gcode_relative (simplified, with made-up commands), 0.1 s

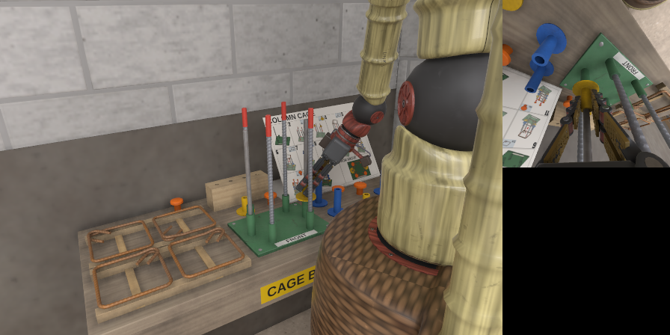R 419 -337 111, 55 16 -82, -26 97 1, 20. Base. Camera -25 480 518, 58 -74 -35, -80 -60 -5

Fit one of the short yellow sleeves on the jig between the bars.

G91 G1 X0.2 Y0.1 Z-0.3 A0.0 B0.0 C0.0 S37.9
